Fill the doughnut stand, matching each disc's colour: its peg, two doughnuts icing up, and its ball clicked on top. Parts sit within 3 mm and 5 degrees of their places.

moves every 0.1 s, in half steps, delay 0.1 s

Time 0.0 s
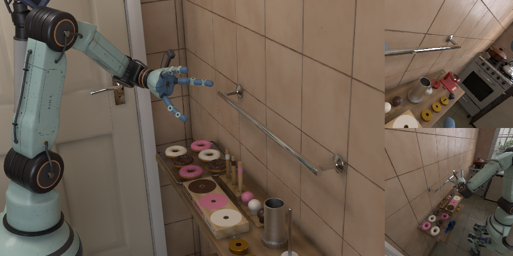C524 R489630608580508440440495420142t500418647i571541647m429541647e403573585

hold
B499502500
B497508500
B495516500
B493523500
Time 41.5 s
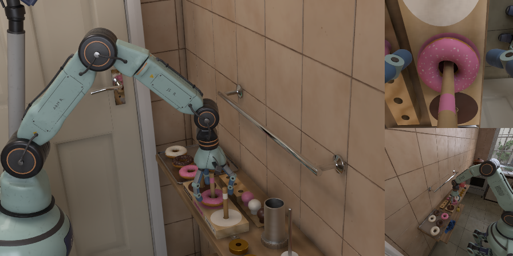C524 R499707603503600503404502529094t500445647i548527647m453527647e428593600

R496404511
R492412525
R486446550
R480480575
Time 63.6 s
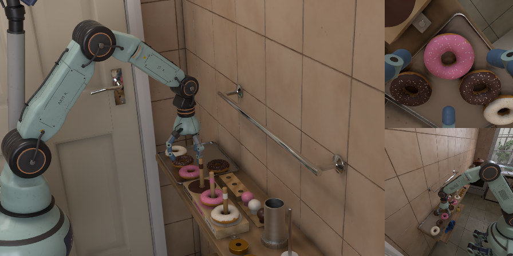C524 R482706658500600500442500581095t500445646i548528646m452528646e421592621

R501546504
R503556505
R503554503500502500500
R502544501
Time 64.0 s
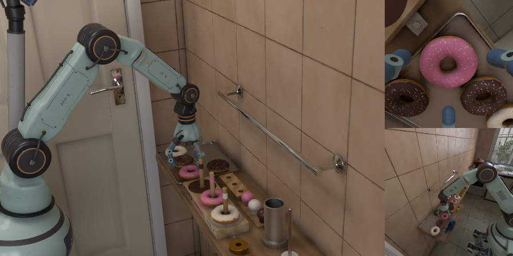C524 R482714659500600500442500581095t500445646i548528646m452528646e425595623

R502536501
R500518500
R500506500
hold
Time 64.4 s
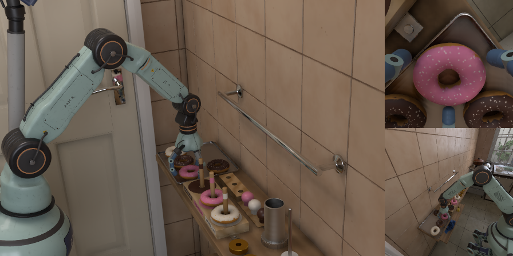C524 R482722659500600500443500582095t500445646i548528646m452528646e428599625

Rt500505500i495497500m505497500
hold
Rt500505500m505497500
Rt500505500i495497500m505498500
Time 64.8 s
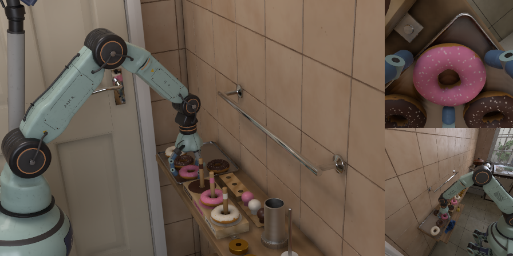C524 R482722659500600500443500582088t500448646i545526646m455526646e428599625

Rt500505500i495497500m505498500
Rt500505500m505498500
Rt500501500i499499500m501499500
Rt500503500i495497500m504497500
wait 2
R500476500
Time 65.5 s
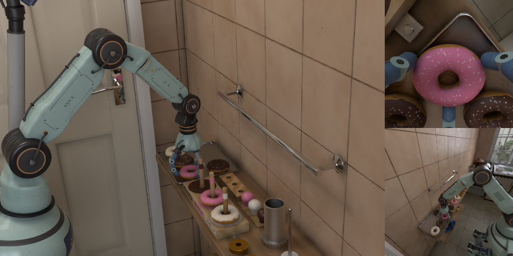C524 R482722659500600500443500582080t500452647i541524647m459524646e428599625

R500452500
R500432500
R500420500
R501416498
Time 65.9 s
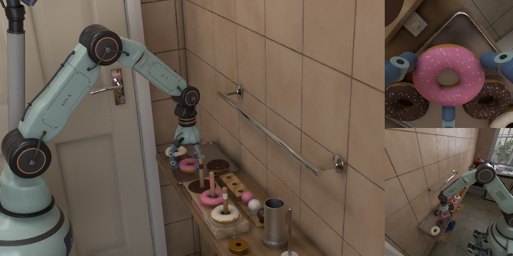C524 R482712659500600500443500582079t500452647i541524647m459523646e424595623

R501418492
R506424475
R515432454500498500500
R522454431499496502500
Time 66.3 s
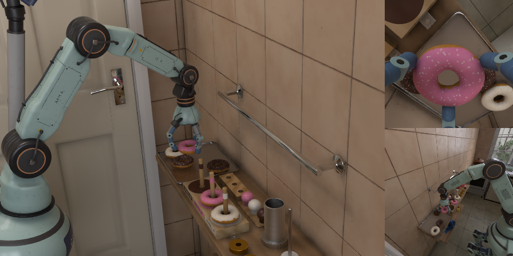C524 R483694657500600500443500582079t500452647i541524647m459523646e417588618

R529472411499494502500
R531486403
R532490399500496500500
R531494403500494500500
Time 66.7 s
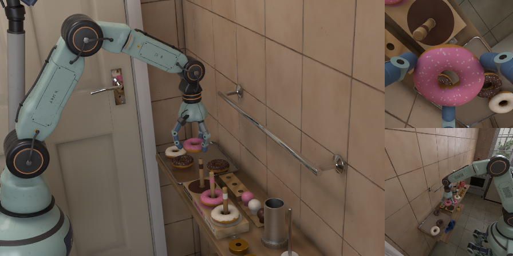C524 R489687639500600501440499580079t500452647i541524647m459523647e415585610

R531494403i497497500
R531494403498496499500
R531494405498496499500
R525496422498496499500
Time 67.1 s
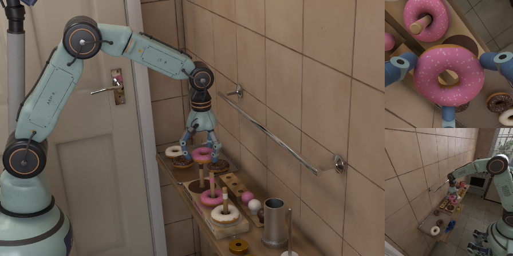C524 R496685617500600501437499578079t500452647i541523647m459523647e417585604

R518500443
R510522470500498500500
R503548490
R501576498
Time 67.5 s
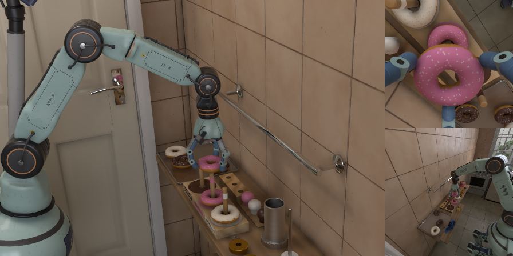C524 R500687604500600501435499576079t500452647i541523647m459523647e420587600

R500588500
R500574500
R499548502
R499524502
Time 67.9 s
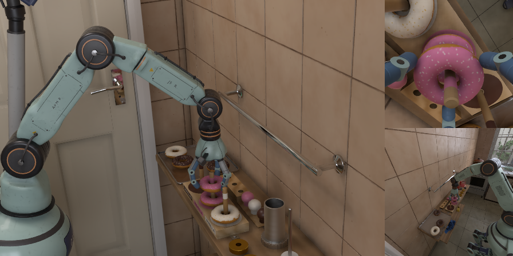C524 R500704603499600501435499576078t500452647i541523647m459523647e427592600

hold
hold
hold
R500504500
R500510500
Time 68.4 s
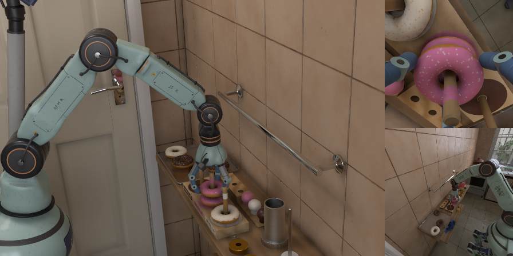C524 R500707604500600501435499576078t500452647i541523647m459523647e428593600

R500508500
R500504500i498499500m502499500
R500502500t500501500i499500500m501500500
R500502500t500499500i501501500m499501500
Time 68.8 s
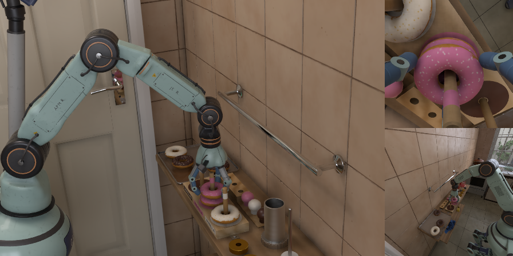C524 R500708604500600501435499576078t500452647i541523647m459523647e429594600

Rt500496500i503501500m497502500
Rt500494500i505502500m495502500
Ri505503500m495503500
hold
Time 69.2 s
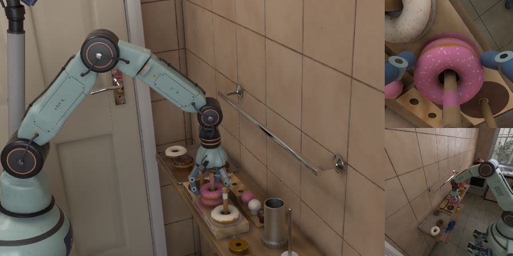C524 R500709604500600501435499576084t500449647i543524647m457525647e429594600

hold
hold
hold
R499478502t500498500i502501500m498501500
R499458508
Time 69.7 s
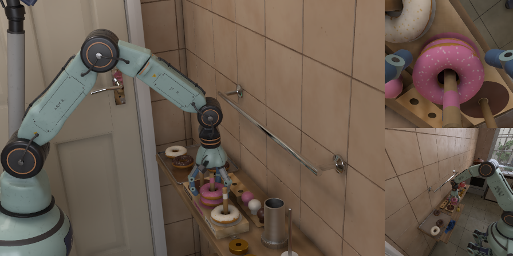C524 R500709604500600501435499576091t500446647i547526647m454527647e429594600

R497458528500504500500
R497472554500510500500
R498490579498514499500
R496504597498514499500
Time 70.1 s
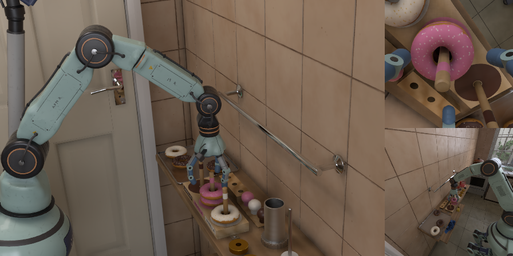C524 R499701610500600501438500579095t500444647i548527647m452528647e426591602

R495508608500516500500
R493508607502516501500
R487510605502516501500
R480508601500518500500
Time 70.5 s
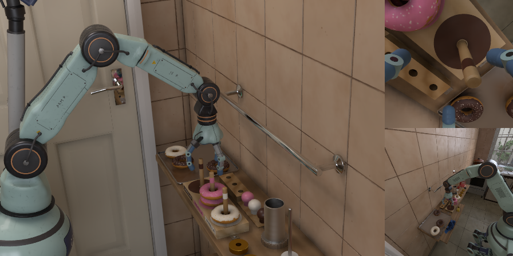C524 R498702633500600500448500585095t500444647i548527647m452528647e427593611

R469508597500518500500
R454510597500518500500
R445508594501516498500
R442508589503516499500
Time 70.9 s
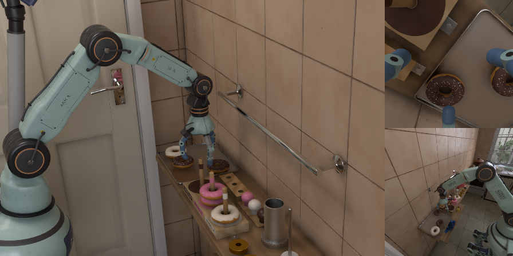C524 R491704655500600499460501592095t500444647i548527647m452528647e425595620

R443508587502516501500
R445508581500516500500
R457506562500512500500
R471504543502508501500
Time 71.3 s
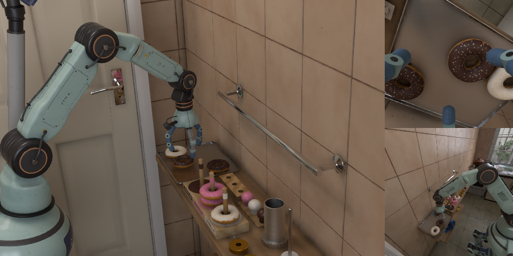C524 R479706674501600499471501596095t500444647i548527647m452528647e421595628

R487502521
hold
R500500500
R500500500
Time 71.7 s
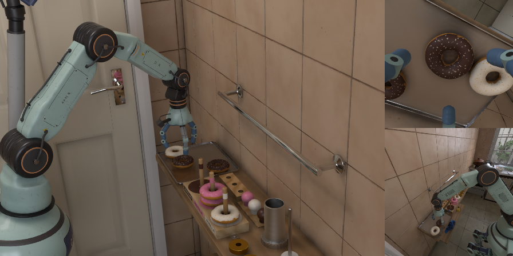C524 R475706680500600500475500597095t500444647i548527647m452528647e420595631

R500504500
R500522500
R500544500
R501554503
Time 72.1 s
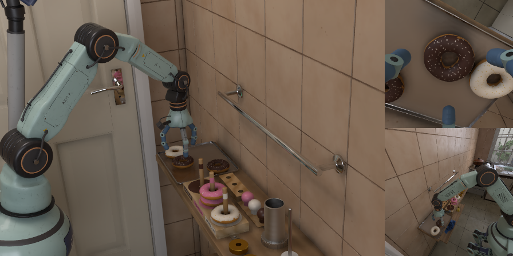C524 R475710680500600500475500597095t500444647i548527647m452528647e421596631

R501554503500502500500
R502546501
R500536500
R500520500
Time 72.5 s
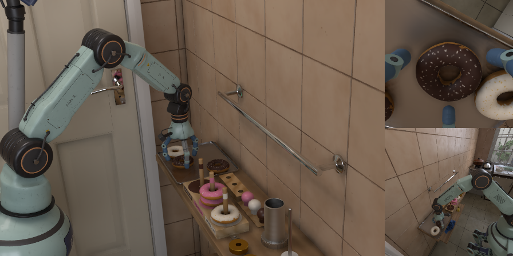C524 R475721680500600500476500597095t500444647i548527647m452528647e425601634

hold
hold
Rt500505500i496498500m504498500
hold
Rt500505500m504498500
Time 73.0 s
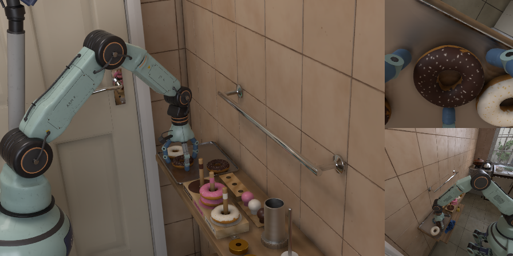C524 R475722680500600500476500597092t500447647i547527647m453527647e425602635

Rt500504500i496498500m504497500
Rt500504500i496498500m504497500
Rt500504500i496498500m504497500
Rt500505500i496498500m504498500
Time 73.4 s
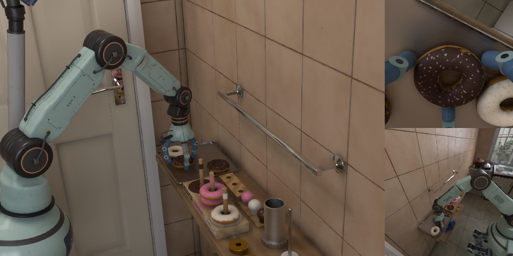C524 R475722680500600500476500597081t500452647i542524647m458524647e425602635

Rt500500499i500500499m501500500
Rt500503499i496497499m505498499
Ri495497499
Rt500504500m505497500
Rm504497500
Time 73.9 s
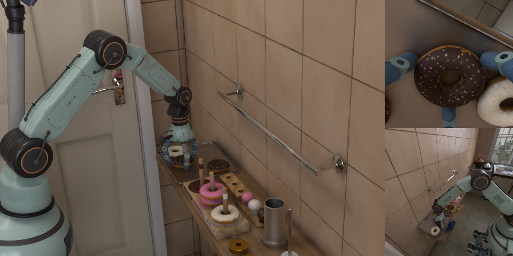C524 R475722680500600500476500597079t500453646i542524646m460523646e425602635

hold
hold
R500476500
R502452494
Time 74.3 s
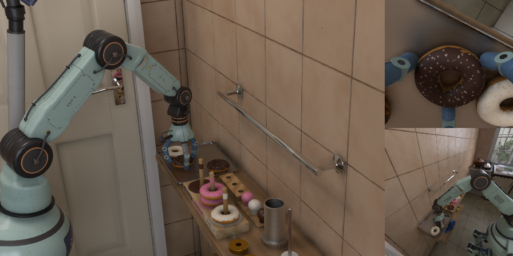C524 R475722680500600500476500597078t500453646i541523646m460523647e425602635

R505442478500506500500
R511444459500516500500
R520444437499526502500
R528446419499532502500
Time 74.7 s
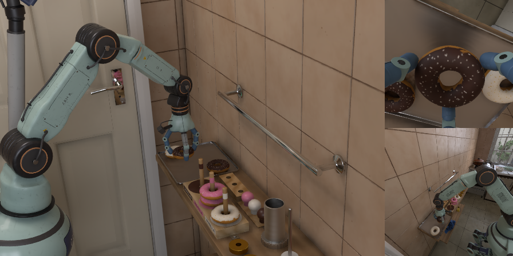C524 R477709674500600500484500599078t500454646i541523646m460523647e422596630

R529446411500534500500
R527448410500534500500
R529448411497534501500
R531446411497534501500
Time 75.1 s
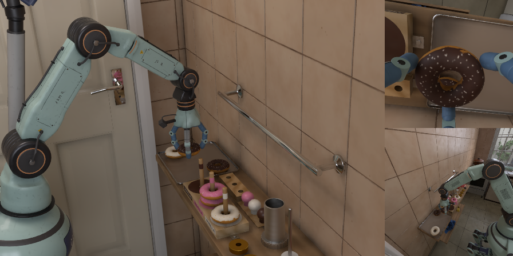C524 R483697654500600501509499600077t500454646i541523646m460523647e419589619

R530448413500534500500
R528450414498534499500
R524456424498532499500
R519470441500526500500
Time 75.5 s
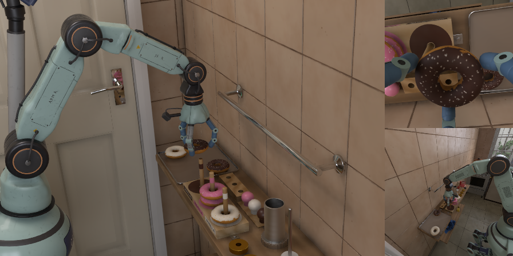C524 R490686635500600500535500594077t500454646i541523646m460523647e416585610

R514496463500514500500
R509526480
R502560492
R501584498498500499500
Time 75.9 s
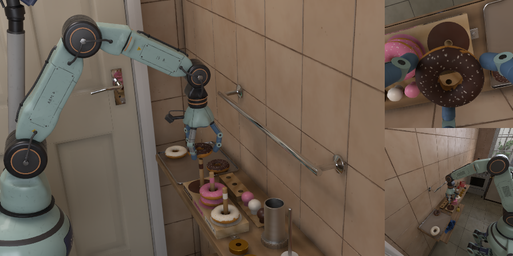C524 R492688628500600501543499590077t500454646i540523646m460523647e416585607

R500598500
R499598502
R499580502
R500552500
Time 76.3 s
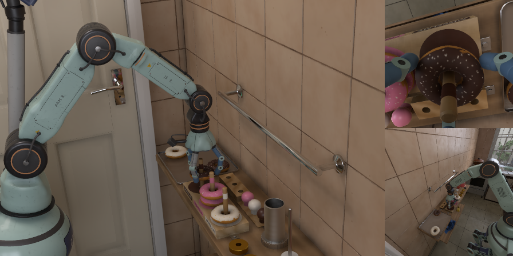C524 R492709627500600500543500590077t500454646i540523646m460523647e425591609

R498526499
hold
R500500500
hold
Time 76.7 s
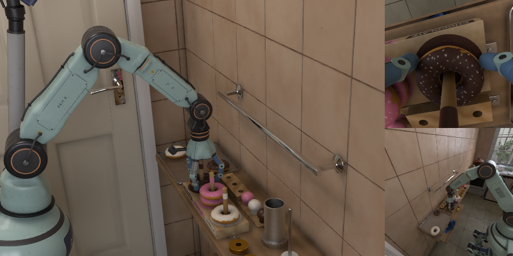C524 R492714627500600500543500590077t500454646i540523646m460523647e428594610

hold
R500504500
R498508499
R498510499
R500506500t500502500i498499500m502498500
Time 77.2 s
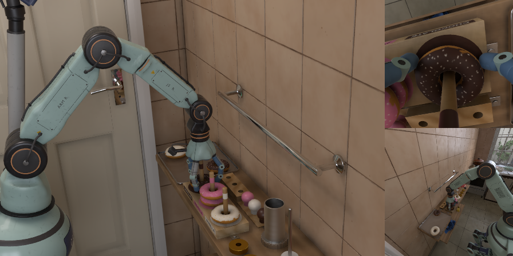C524 R492715627500600500543500590077t500454646i540523646m460523647e428594610

R500502500t500501500i499500500m501499500
Rt500499500i501501500m499501500
Rt500497500i503502500m497502500
R500500500t500494500i505502500m495503500
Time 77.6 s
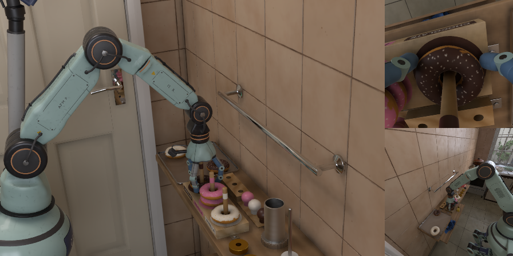C524 R492715627500600500543500590078t500453647i541524646m459523647e428594610

Ri505502500m495503500
Ri503502500m497502500
Ri501501500
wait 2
R499480502t500497500i503502500m497502500
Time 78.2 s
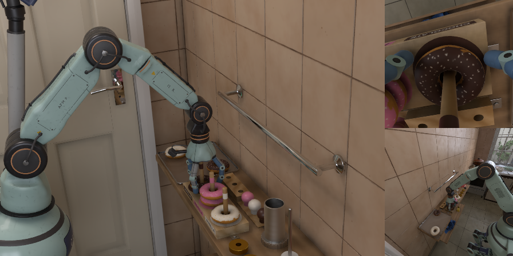C524 R492715627500600500543500590089t500448647i545526646m455526647e428594610

R498460506
R493458523
R486466544
R478480569502502501500
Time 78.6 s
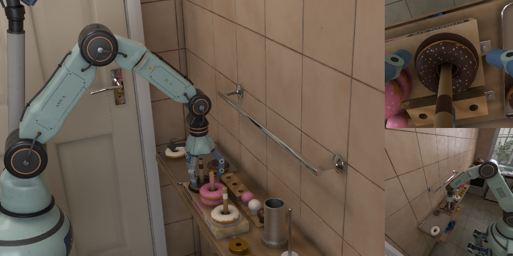C524 R491709629500600500543500590094t500445647i548528646m452527647e425592610

R472492588
R469498595
R468500595501500503500
R467500597
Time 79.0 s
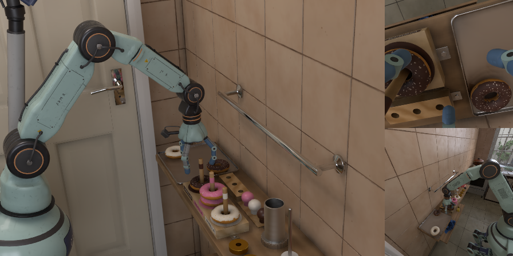C524 R485706647500600500544500590095t500445647i548528646m452528647e422591616

R469500597502502501500
R470500593
R470498593502502501500
R469500597504502501500
